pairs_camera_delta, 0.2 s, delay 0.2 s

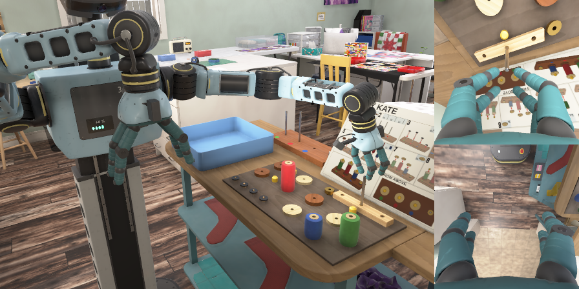R -116 33 614, 5 93 37, 85 -23 48, 112, tips 19 -66 131, 19 66 131, -19 66 131, -19 -66 131. L 433 72 975, 30 87 39, -16 -36 92, 22, tips 19 19 131, 19 -19 131, -19 -19 131, -19 19 131. Base. Camera 1408, -5 -93 -37

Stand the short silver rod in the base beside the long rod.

R: position x=+0 y=+0 z=+0 rotation rx=+0.0 ry=+0.0 rz=-0.1 | L: position x=+2 y=+44 z=+18 rotation rx=-0.1 ry=+0.0 rz=+0.0 grip=-1 thumb thumb_x=+0 thumb_y=-1 thumb_z=+0 index index_x=+0 index_y=+0 index_z=+0 middle middle_x=+0 middle_y=+1 middle_z=+0 ring ring_x=+0 ring_y=+0 ring_z=+0 | base forward=+0 left=+0 turn_left=+0.0
